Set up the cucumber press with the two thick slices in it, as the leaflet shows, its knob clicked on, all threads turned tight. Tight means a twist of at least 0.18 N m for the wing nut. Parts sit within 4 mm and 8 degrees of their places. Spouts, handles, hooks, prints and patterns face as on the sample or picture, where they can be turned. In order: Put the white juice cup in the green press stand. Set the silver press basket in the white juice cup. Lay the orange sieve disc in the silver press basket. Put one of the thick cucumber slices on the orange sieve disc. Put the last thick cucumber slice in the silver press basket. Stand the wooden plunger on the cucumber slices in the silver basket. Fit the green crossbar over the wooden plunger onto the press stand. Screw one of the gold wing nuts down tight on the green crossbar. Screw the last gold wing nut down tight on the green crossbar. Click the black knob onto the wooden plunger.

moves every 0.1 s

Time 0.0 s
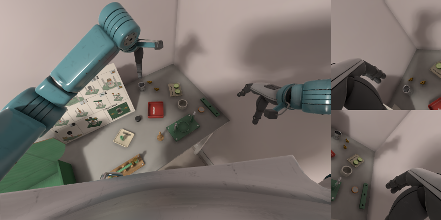C559 R577603316500600500488500599096t515488623i521606624m504606625e634518259 L479589355500600500512500401096t515512623i521394624m504394625e427569291

hold
Re502505497
Re505516491
Re506520489
Re504519491
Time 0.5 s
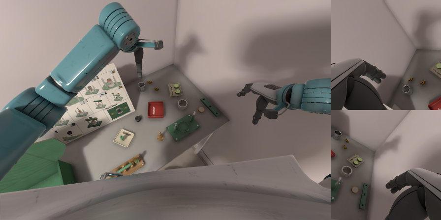C559 R577604316500600500488500599096t515488623i521606624m504606625e636523257 L479589355500600500512500401096t515512623i521394624m504394625e427569291

Re503514493
Re502513494
hold
Re501507497
Re501509496
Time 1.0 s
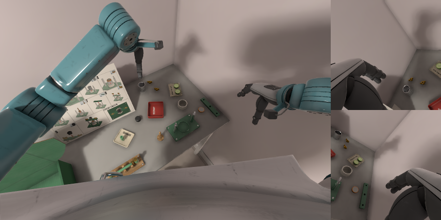C559 R577604316500600500488500599096t515488623i521606624m504606625e637529254 L479589355500600500512500401096t515512623i521394624m504394625e427569290

hold
Re501506498
hold
Re501505498 Le500500499
hold
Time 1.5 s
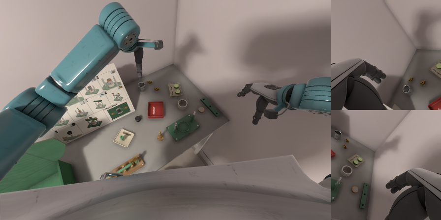C559 R577603316500600500488500599096t515488623i521606624m504606625e637531252 L478589355500600500512500401096t515512623i521394624m504394625e427569291

Re500505498 Le500500500
hold
hold
Re500504498 Le501500500
hold
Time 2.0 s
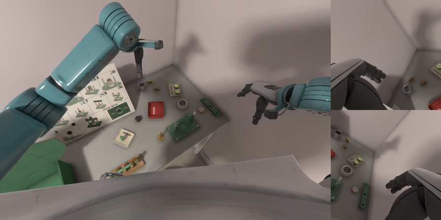C559 R577603316500600500488500599096t515488623i521606624m504606625e637533251 L479589355500600500512500401096t515512623i521394624m504394625e427569290

hold
Re500505498 Le500500500
hold
hold
Re500506497 Le500500500
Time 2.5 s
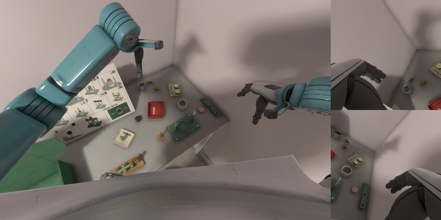C559 R577604316500600500488500599096t515488623i521606624m504606625e637535251 L479589355500600500512500401096t515512623i521394624m504394625e427570290

hold
Re499506497
hold
Re499506497
hold
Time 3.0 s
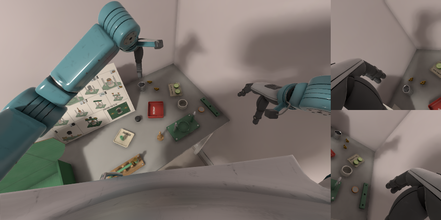C559 R577603316500600500488500599096t515488623i521606624m504606625e638537249 L478589355500600500512500401096t515512623i521394624m504394625e427569291

hold
hold
hold
R500501501 L500501500
R500504501e500501502 L500504500e502507499
R500509501e500505502 L500509500e505515498
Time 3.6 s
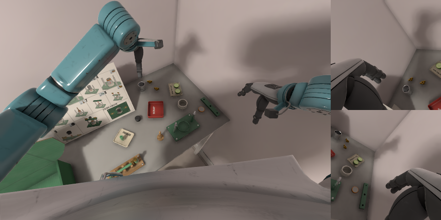C559 R577603316500600500488500599096t515488623i521606624m504606625e638537249 L479588355500600500512500401096t515512623i521394624m504394625e428569290

R500516500e500513501 L500515500e506523498
R500521501499500500500e500519502 L500521500e506527499
R500527501e500522503 L500525500e506530498
R500528501499500500500e499521504 L500526500e505529498
R500525501e500520504 L500523500e504527499
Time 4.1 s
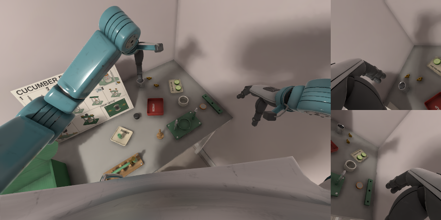C559 R577606315500600498488502599096t515488623i521606624m504606625e637536250 L479590354500600500512500401096t515512623i521394624m504394625e431573288

R500523500499500500500e500520503 L500521500e504526500
R500523501e500521503 L500521500e504525501
R500524501499500500500e500522503 L500522500e503525501
R500524501e500522503 L500522500e503526501
R500525500499500500500e500522503 L500522500e504526501
